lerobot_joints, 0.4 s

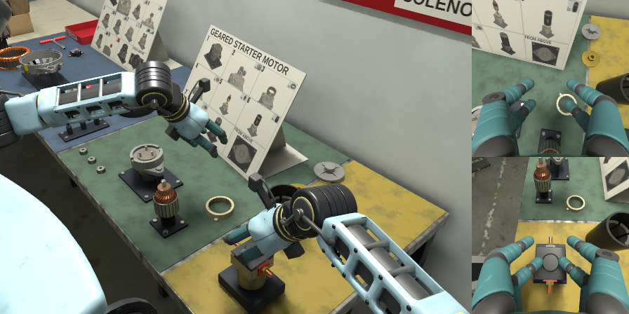R joints 65 53 -76 117 -94 52 -110, 442 -43 976, 14 63 -76, 98 -21 1, 48, tips 19 -32 131, 19 32 131, -19 20 131, -19 -20 131. L joints 64 44 -62 102 -131 77 -44, 603 178 1011, 57 -6 -82, -10 -99 1, 47, tips 19 32 131, 19 -32 131, -19 -31 131, -19 32 131. Torso joints 730. Base. Camera 3 -335 1533, 66 48 -58, 59 -81 0
{"right_j1.pos": 65.0, "right_j2.pos": 53.2, "right_j3.pos": -75.8, "right_j4.pos": 117.4, "right_j5.pos": -93.7, "right_j6.pos": 52.4, "right_j7.pos": -109.6, "right_grip.pos": 43, "right_thumb_x.pos": 18.6, "right_thumb_y.pos": -31.8, "right_thumb_z.pos": 131.4, "right_index_x.pos": 18.6, "right_index_y.pos": 32.2, "right_index_z.pos": 131.0, "right_middle_x.pos": -18.6, "right_middle_y.pos": 20.1, "right_middle_z.pos": 130.6, "right_ring_x.pos": -18.6, "right_ring_y.pos": -19.8, "right_ring_z.pos": 130.5, "left_j1.pos": 64.0, "left_j2.pos": 44.3, "left_j3.pos": -62.2, "left_j4.pos": 102.2, "left_j5.pos": -131.0, "left_j6.pos": 77.3, "left_j7.pos": -44.0, "left_grip.pos": 42, "left_thumb_x.pos": 18.6, "left_thumb_y.pos": 31.9, "left_thumb_z.pos": 131.4, "left_index_x.pos": 18.6, "left_index_y.pos": -31.6, "left_index_z.pos": 131.2, "left_middle_x.pos": -18.6, "left_middle_y.pos": -31.4, "left_middle_z.pos": 131.4, "left_ring_x.pos": -18.6, "left_ring_y.pos": 31.7, "left_ring_z.pos": 130.9, "t1.pos": 729.7, "forward.pos": 0.0, "left.pos": 0.0, "turn_left.pos": 0.0}

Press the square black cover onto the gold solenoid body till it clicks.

{"right_j1.pos": 64.6, "right_j2.pos": 53.0, "right_j3.pos": -76.0, "right_j4.pos": 117.3, "right_j5.pos": -94.2, "right_j6.pos": 52.1, "right_j7.pos": -109.6, "right_grip.pos": 43, "right_thumb_x.pos": 18.6, "right_thumb_y.pos": -31.8, "right_thumb_z.pos": 131.3, "right_index_x.pos": 18.6, "right_index_y.pos": 32.2, "right_index_z.pos": 131.0, "right_middle_x.pos": -18.6, "right_middle_y.pos": 3.6, "right_middle_z.pos": 124.5, "right_ring_x.pos": -18.6, "right_ring_y.pos": -3.4, "right_ring_z.pos": 124.4, "left_j1.pos": 64.0, "left_j2.pos": 44.3, "left_j3.pos": -62.2, "left_j4.pos": 102.2, "left_j5.pos": -131.0, "left_j6.pos": 77.3, "left_j7.pos": -44.0, "left_grip.pos": 43, "left_thumb_x.pos": 18.6, "left_thumb_y.pos": 32.1, "left_thumb_z.pos": 131.4, "left_index_x.pos": 18.6, "left_index_y.pos": -32.0, "left_index_z.pos": 131.2, "left_middle_x.pos": -18.6, "left_middle_y.pos": -31.3, "left_middle_z.pos": 131.5, "left_ring_x.pos": -18.6, "left_ring_y.pos": 31.7, "left_ring_z.pos": 130.9, "t1.pos": 729.7, "forward.pos": 0.0, "left.pos": 0.1, "turn_left.pos": 0.0}
